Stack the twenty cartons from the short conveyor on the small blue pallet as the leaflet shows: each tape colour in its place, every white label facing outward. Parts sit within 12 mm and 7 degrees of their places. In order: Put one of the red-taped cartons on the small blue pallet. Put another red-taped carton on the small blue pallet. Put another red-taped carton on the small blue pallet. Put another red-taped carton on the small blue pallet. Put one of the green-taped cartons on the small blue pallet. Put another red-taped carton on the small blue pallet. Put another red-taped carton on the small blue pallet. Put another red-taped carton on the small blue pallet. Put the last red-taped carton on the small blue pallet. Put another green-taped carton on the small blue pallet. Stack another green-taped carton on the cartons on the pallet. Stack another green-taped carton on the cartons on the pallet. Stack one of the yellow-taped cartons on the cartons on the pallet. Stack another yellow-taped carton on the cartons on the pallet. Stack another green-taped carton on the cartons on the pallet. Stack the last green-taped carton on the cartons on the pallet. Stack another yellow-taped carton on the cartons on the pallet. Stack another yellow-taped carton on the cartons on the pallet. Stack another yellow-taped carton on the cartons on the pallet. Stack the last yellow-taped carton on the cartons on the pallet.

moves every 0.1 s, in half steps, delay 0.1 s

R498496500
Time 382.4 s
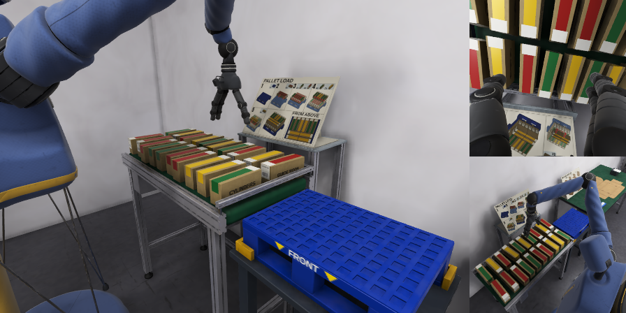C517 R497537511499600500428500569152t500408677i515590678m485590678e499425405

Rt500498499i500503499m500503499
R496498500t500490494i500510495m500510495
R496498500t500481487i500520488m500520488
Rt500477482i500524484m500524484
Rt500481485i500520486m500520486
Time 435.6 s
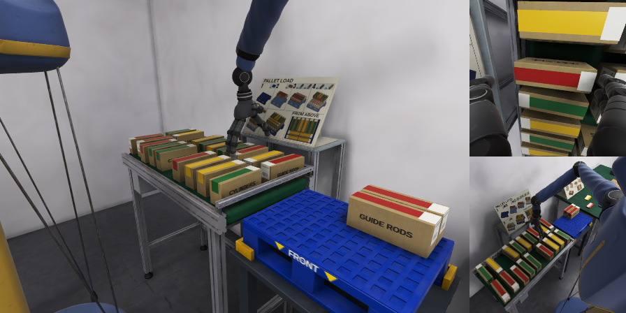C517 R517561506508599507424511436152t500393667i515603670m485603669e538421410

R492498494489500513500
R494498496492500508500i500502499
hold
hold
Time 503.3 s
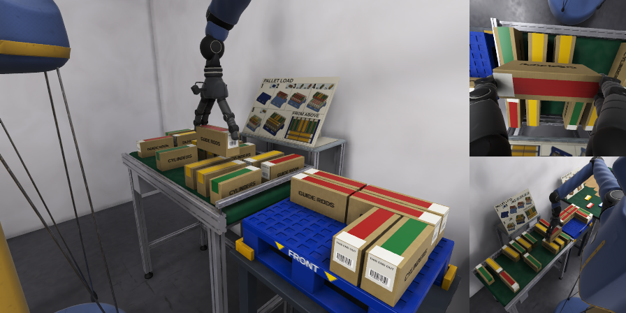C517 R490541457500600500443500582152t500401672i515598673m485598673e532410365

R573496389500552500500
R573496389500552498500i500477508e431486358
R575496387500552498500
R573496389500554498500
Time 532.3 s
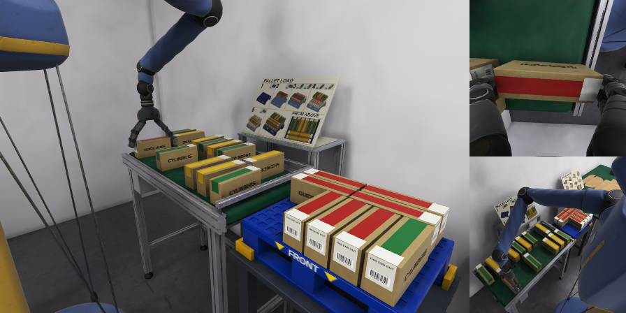C517 R396573565500600500422501437152t500395668i515604670m485604669e477434518

R496498500t500508505i500491506m500493505
Rt500511507i500487508m500489507
Rt500511507i500487507m500489507
Rt500502501i500494502m500497501
R500502500t500515506i500486505m500489504
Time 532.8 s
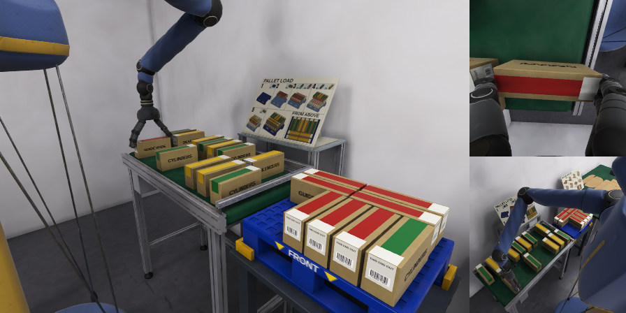C517 R395573565500600500423500437152t500398671i515599673m485600673e477434519

R500502500t500528510i500477508m500479507
Rt500532511i500473510m500475509
Rt500531510
Ri500473509
R498492498
R498482498
R498456500
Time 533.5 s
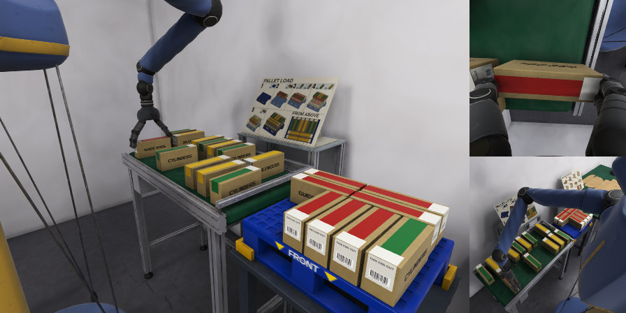C517 R395573565500600500422501437152t500401672i515598673m485598673e478434518

R498426500
R498392498
R500376492e524426497
R513384481e535424486
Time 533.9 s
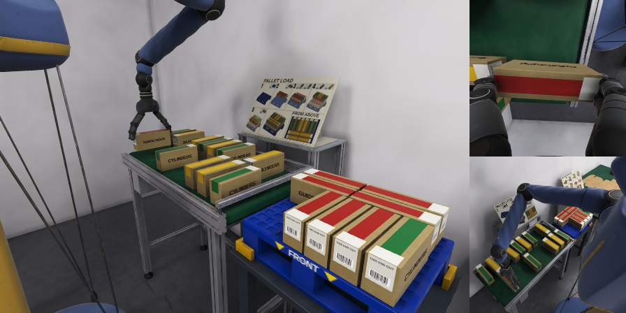C517 R396557565500600501422501437152t500401672i515597673m485598673e482422518

R530408464498500500500e546440471
R553438443e561460452
R569464422e574478433
R583486407e587488415
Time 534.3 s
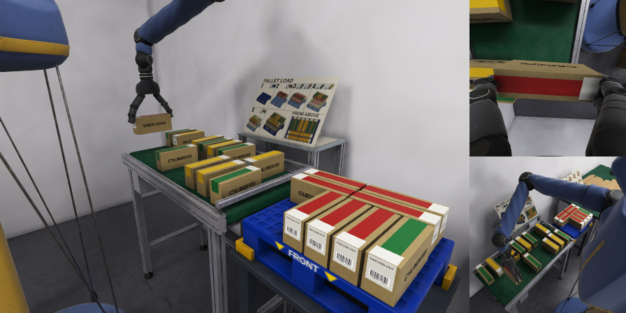C517 R404541556500600501422501437152t500401672i515597673m485598673e495413508

R588492403e588490405
R592498398e586490397
R590498396e583492389
R590496398e581494379
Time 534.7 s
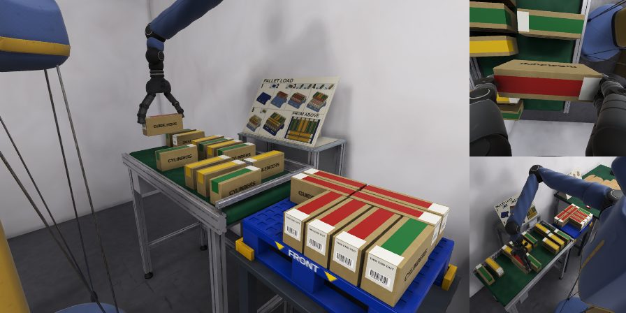C517 R424540536500600501422501437152t500401672i515597673m485597673e513411487

R590498398e576496371
R590498400e572494363
R590498398e564492358
R590496396e557490348
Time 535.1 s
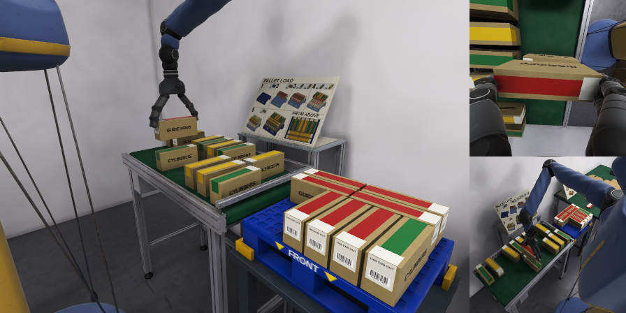C517 R443541515500600501423500437152t500401672i515597673m485597673e528409459

R584498395e551496341
R578496397e540496339
R576496395e530494336
R572496396i500474509m500478508e520492334
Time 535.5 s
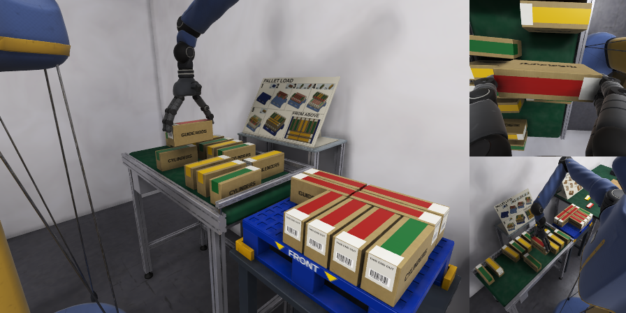C517 R462541493500600501423500437152t500401672i515597673m485597673e537408426

R568496396
R566498396
R568496396
R568496398500498500500
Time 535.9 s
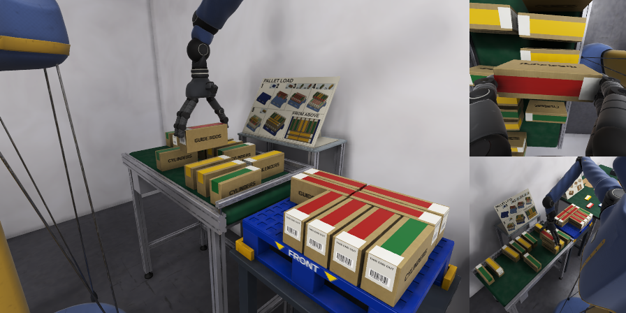C517 R478542471500600501423500437152t500401672i515597673m485598673e538408391

R566496398
R566498398
R566498398
R568496398e437502350
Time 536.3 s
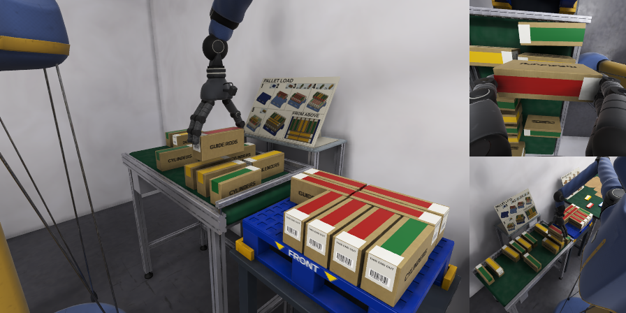C517 R493542449499600501423500436152t500401672i515597673m485598673e529407356

R570496394e427506352
R572496390
R575496385e416502371
R575496385e417502387
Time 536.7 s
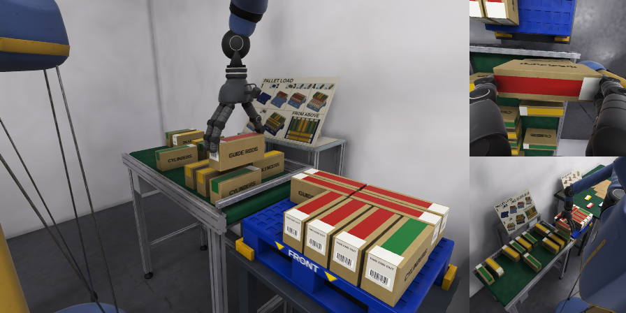C517 R508543427499600501423500436152t500401672i515597673m485598673e514408327

R573498385e420500401
R573498389e429496420
R566502400
R555506417e457496458
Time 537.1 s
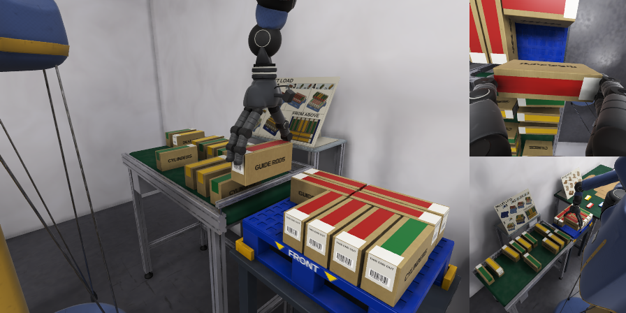C517 R525544403499600501423500436152t500401672i515597673m485597673e499407309

R540512439e475502477
R526516462e489502491
R511514483e500504502
R502508496498500498500e506502506
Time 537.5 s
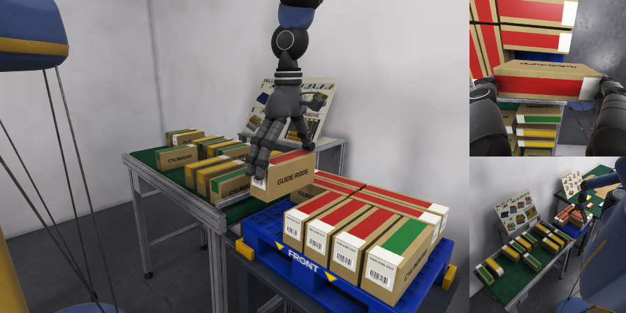C517 R533548391499600501423500436152t500401672i515597673m485597673e495407305

R498502502e506504506
hold
hold
hold
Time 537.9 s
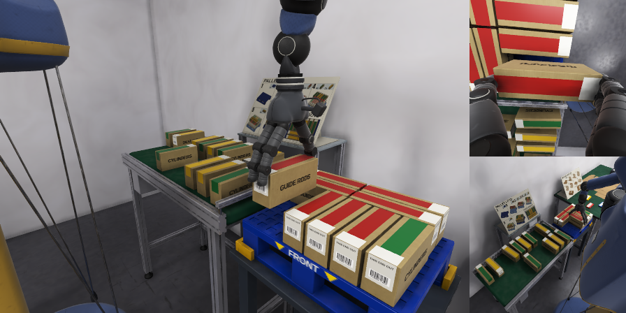C517 R533549391500600500423500436152t500401672i515597673m485598673e496408305

hold
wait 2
R498492504
hold
hold
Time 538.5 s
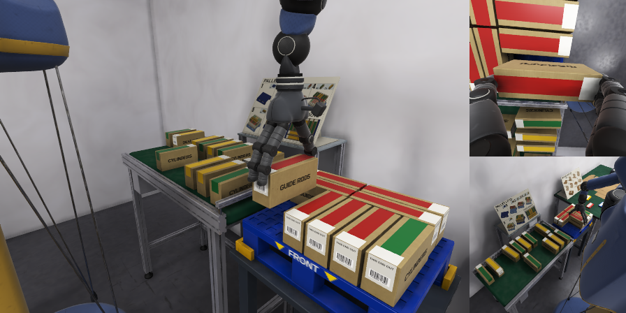C517 R533549392500600500423500436152t500401672i515597673m485598673e496408306

R498496500
R498504500t500531510i500473509m500479507
R498514500
R498534500
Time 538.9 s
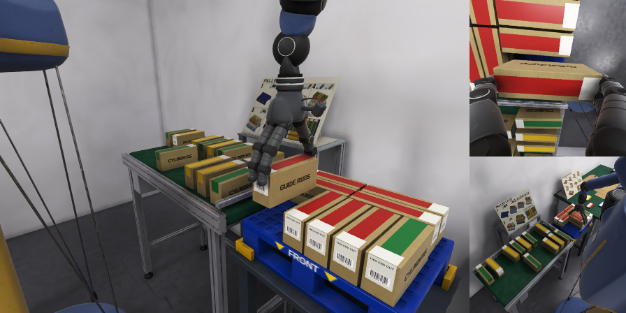C517 R533550392500600500423500436152t500401672i515597673m485597673e497408307

R498552500e524510525
R500562498e526512527
R502562498e536500540
R502554494e541486544
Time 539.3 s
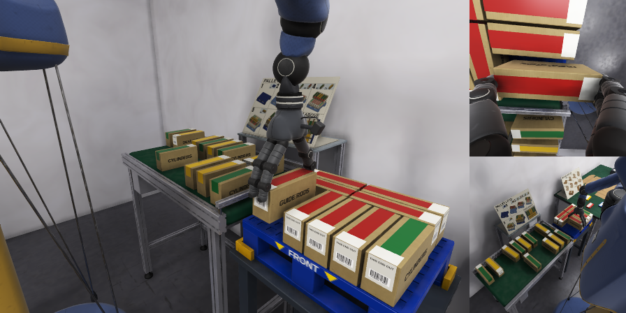C517 R534563391500600500423500436152t500401672i515597673m485597673e503409313

R502540494e539480544
R502524494e530480534
R500514496e524484527
R498506496e515492519
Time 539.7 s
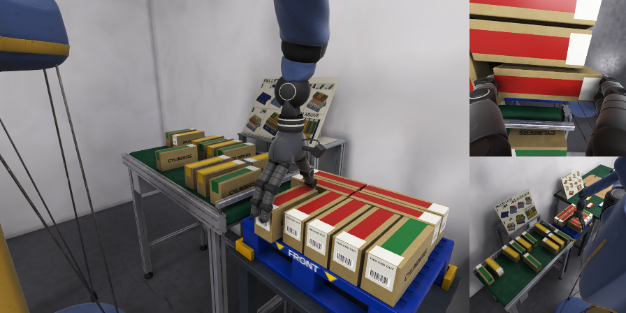C517 R535572391500600500423500436152t500401672i515597673m485597673e510405321

R498500498e513494519
hold
hold
hold
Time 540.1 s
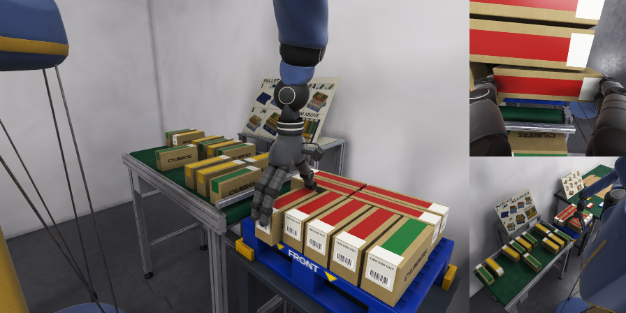C517 R534573390501600500423501436152t500401672i515597673m485597673e510404322

R498500500t500524509i500480508m500485506
R498498500t500508503i500493503m500495502e513494515
R500498500t500499500i500501500m500501500
Rt500498499i500502499m500502499
R498496500t500497498i500502498m500503498
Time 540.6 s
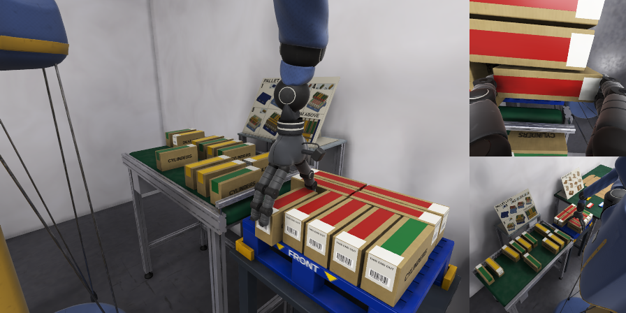C517 R535573390500600500423500436152t500399671i515600672m485599672e511403323

R498494500t500497497i500503497m500503497
R498492500502498498500t500494495i500505496m500506495e506492508
R498490500504498496500t500495497m500506496
R496488498508500492500m500503499
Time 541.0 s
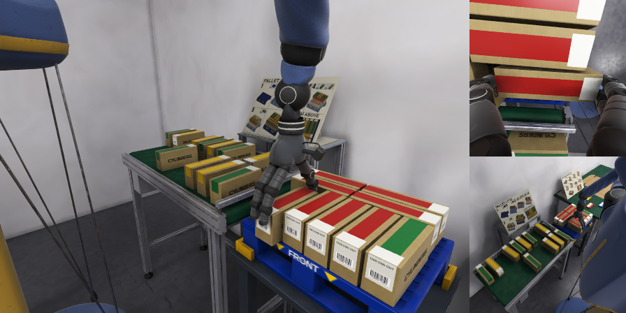C517 R535572391501600501424502435152t500394667i515604669m485604669e511401323

R498486500509502489500
R500484502509500489500
R506486508509500489500
R515490515506500492500
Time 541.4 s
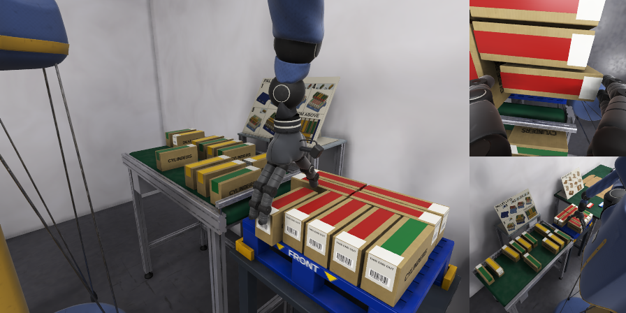C517 R536570391508599507424511436152t500392666i515606668m485606668e507400318

R521494521504500496500
R526496525i500499501m500499500
R523498523
R517496517m500499501
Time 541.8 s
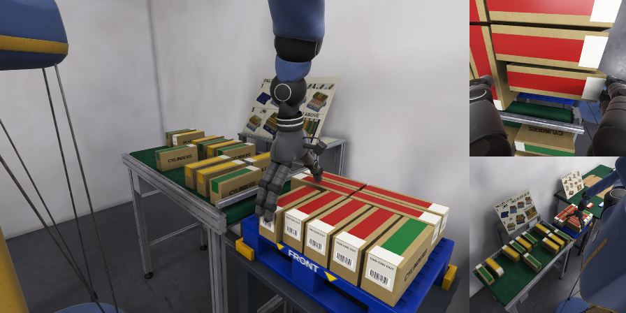C517 R540569395510599509424514436152t500392666i515607667m485607667e509400320

R508492508e504510504
R498484500i500498501m500498501
R492476496i500497502
R490472495m500498501
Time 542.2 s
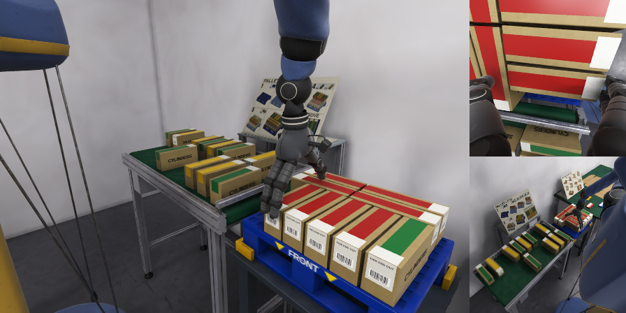C517 R542568396511599509424514436152t500392666i515607668m485606668e507400318

R494474496i500499500
R496482496i500501500m500501500
R496490498i500501499
hold
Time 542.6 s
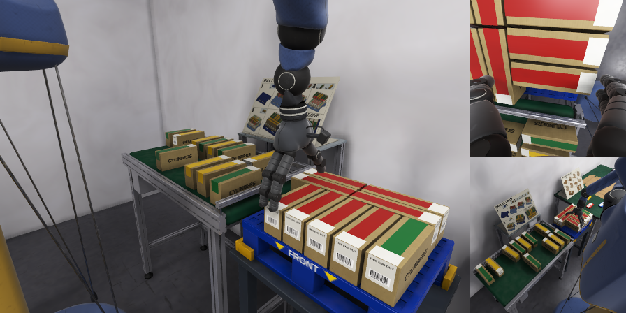C517 R541564396511599509424514436152t500392666i515606668m485606668e505399316

hold
hold
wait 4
R498490500i500501500m500498501
R496482502498500502500t500506503i500496502m500494503
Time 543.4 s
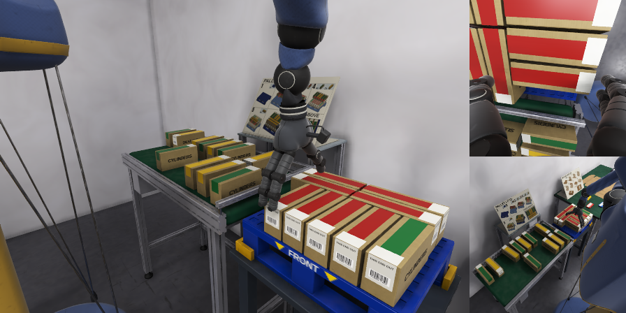C517 R541563395511599509424514436152t500392666i515606668m485606668e505399316

R487474511496500502500t500503502i500498502m500496502
R476470528496500502500t500505503i500496502m500496502e509504510
R461470548496500504500t500512506i500490505m500490505e515510517
R446472567496500504500t500499500i500499501m500501500e526514531
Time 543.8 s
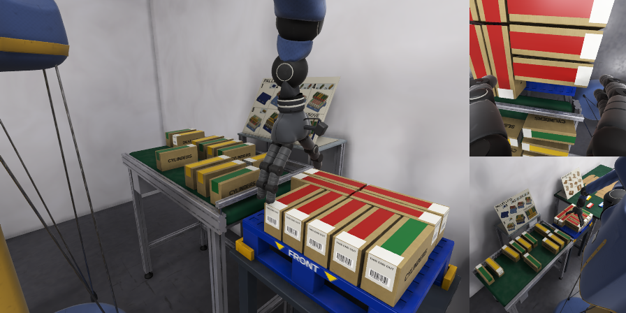C517 R537558399509599507424512436152t500396669i515603670m485602671e506399316

R431482586496500504500t500501501i500497502m500499501e541516552
R418492597t500508504i500492504m500494503e552520567
R414496605498502502500t500497499i500502499m500503499e559524581
R410496608498502502500t500496498e562526594
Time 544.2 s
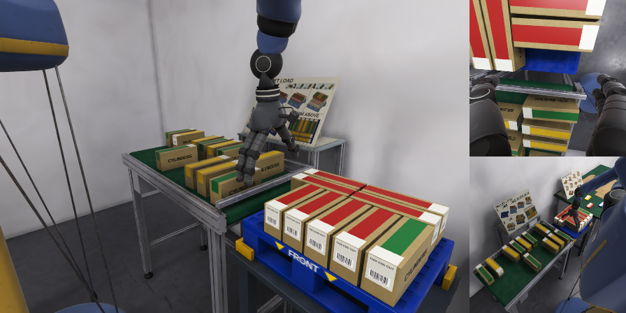C517 R522556417507600506424509436152t500403673i515596674m485597673e515403329

R412496605
R410496606498500504500
R410498604
R410498606498500502500
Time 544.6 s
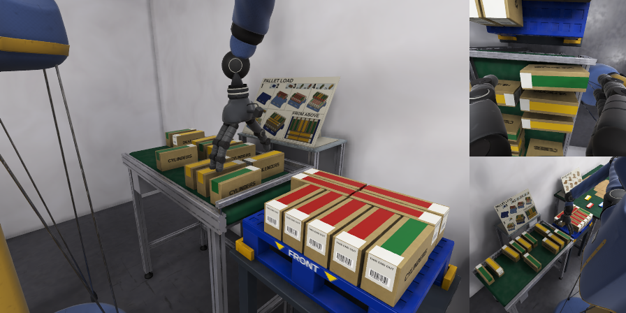C517 R504555439505600504423507437152t500396669i515602671m485602671e528408354

R410496606498500502500
R408494606e539528654
R412496603498500502500
R414496601498500502500
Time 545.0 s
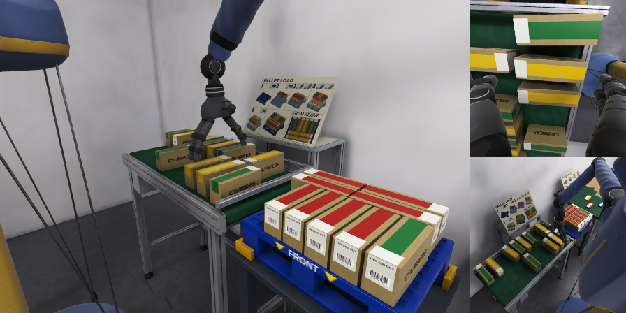C517 R485555462504600504423505437152t500396669i515602671m485602671e537415387

R412498597
R414496599498500502500e499524656
R412496601e492520659
R412496603498500502500e479520658
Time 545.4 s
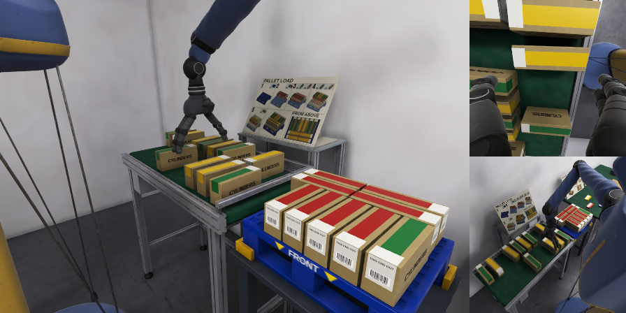C517 R467555483503600502422503437152t500396669i515602671m485602671e537420422

R410496606498502502500e471522652
R410496606e465518644
R418500595500500502500e460516627
R427502583
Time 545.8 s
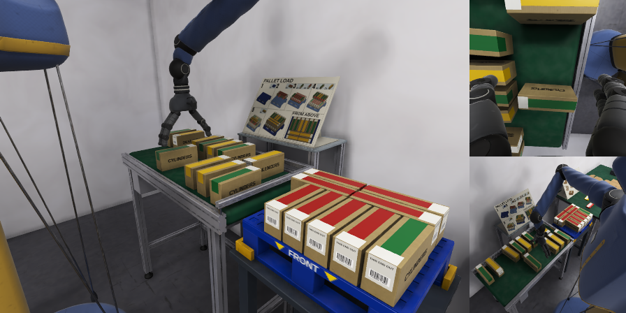C517 R448555505501600501422502438152t500396669i515602671m485602671e528424455

R444504563500500502500
R459508545
R475510526
R489508511500500500500
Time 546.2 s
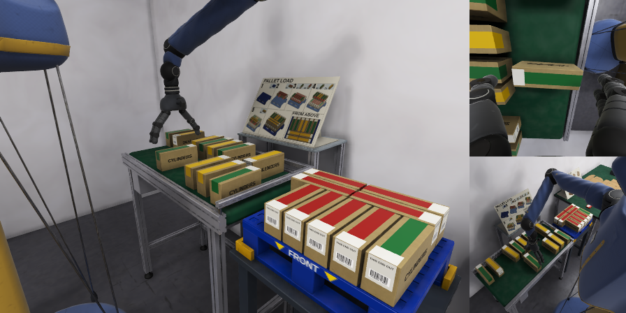C517 R438557517500600500422500438152t500396669i515602671m485602671e522428468

R494504502
hold
R498498500
hold
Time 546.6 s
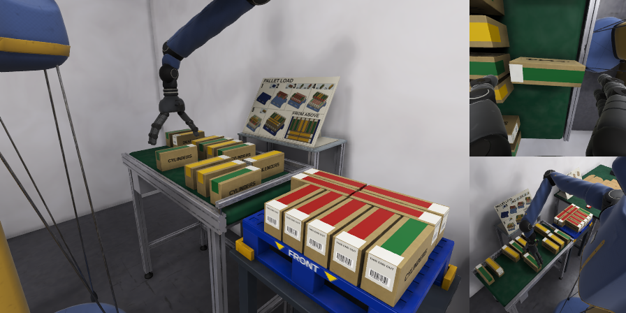C517 R437558518500600500422500438152t500396669i515602671m485602671e522428469

hold
R498506500
R498516498
R498528498
R498534498e498518496
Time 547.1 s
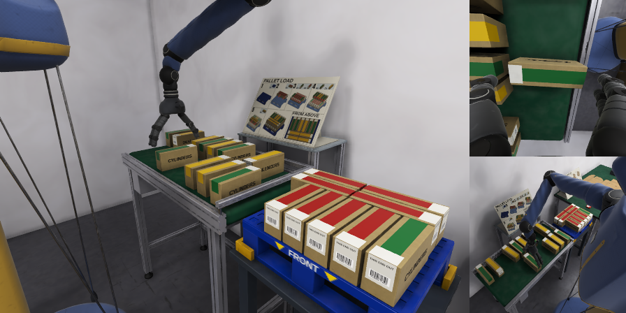C517 R437562518500600500422500438152t500396669i515602671m485602671e521431469

R496536498e498516498
R498532500
R498530498
R498526498
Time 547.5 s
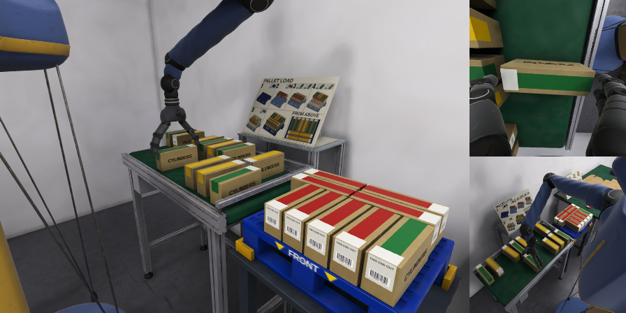C517 R437570518500600500422500438152t500396669i515602671m485602671e520434469

R498522498
R496512500
R496504500
hold
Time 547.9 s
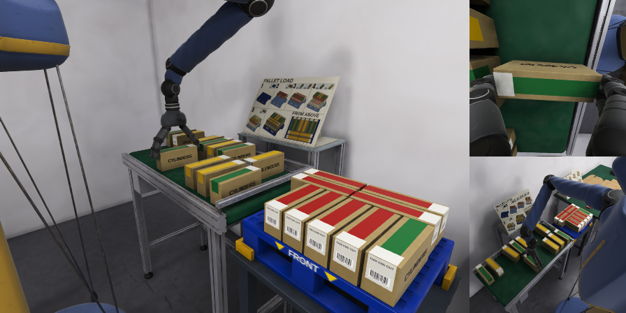C517 R437573518500600500422500438152t500396669i515602671m485602671e519437469

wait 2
R498498498t500508505i500493505m500490506
R498500498t500511507i500489507m500487507
Rt500508505i500489507m500492504
Rt500509504i500493502m500492503
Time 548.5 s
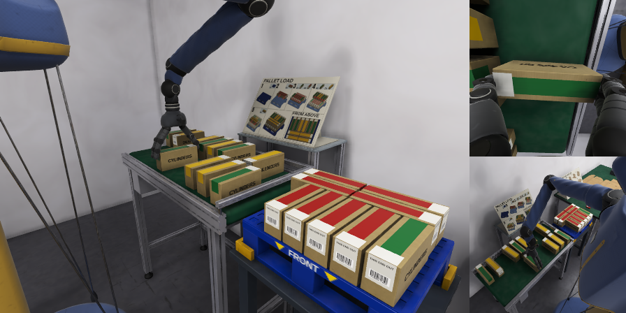C517 R437573518500600500422500438152t500398671i515600673m485599673e519437469

Rt500522508i500485505m500483506
Rt500533511i500476508m500474509
Ri500477508
Rt500530510i500477508m500474509
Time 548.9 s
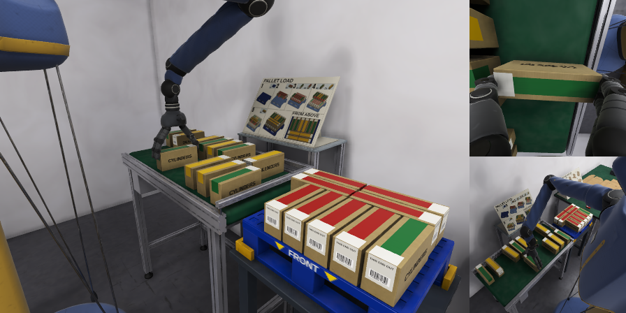C517 R437573518500600500422500438152t500403673i515597674m485597674e519437469

hold
R496494498
R496486498
R496464498
R498438500
R498408500e518444493
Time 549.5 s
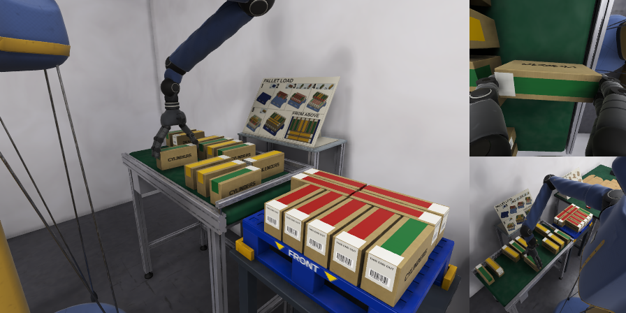C517 R437569518500600500422500438152t500403673i515597674m485597674e521433469

R500394496500502500500e517434491
R509392487500510500500
R521402475498520500500
R534426458498534500500
